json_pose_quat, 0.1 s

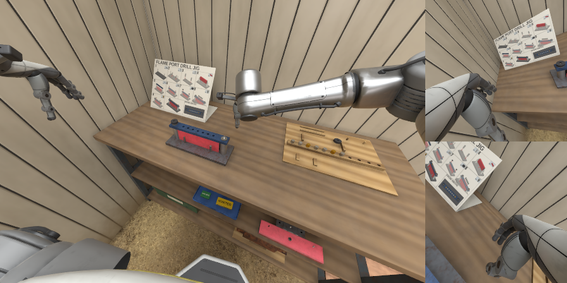R 676 39 130, -1 0 -100, 100 4 -1, 49, tips 13 18 134, 26 83 135, 7 83 136, -11 43 71. L 415 561 284, 0 0 -100, -94 -35 0, 104, tips 9 10 133, 25 -112 135, 6 -113 135, -11 -113 131. Base. Camera 135 22 510, 70 17 -70, 24 -97 0
{"right": {"position": [0.676, 0.039, 0.130], "rotation": [0.003, -0.694, -0.720, 0.001], "gripper": 0.049, "thumb": [0.013, 0.018, 0.134], "index": [0.026, 0.083, 0.135], "middle": [0.007, 0.083, 0.136], "ring": [-0.011, 0.043, 0.071]}, "left": {"position": [0.415, 0.561, 0.284], "rotation": [0.000, 0.821, -0.571, 0.001], "gripper": 0.104, "thumb": [0.009, 0.010, 0.133], "index": [0.025, -0.112, 0.135], "middle": [0.006, -0.113, 0.135], "ring": [-0.011, -0.113, 0.131]}, "base": [0.000, 0.000, 0.000]}

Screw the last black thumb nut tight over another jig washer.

{"right": {"position": [0.688, -0.017, 0.123], "rotation": [0.005, -0.705, -0.709, 0.004], "thumb": [0.013, 0.019, 0.134], "index": [0.025, 0.083, 0.135]}}
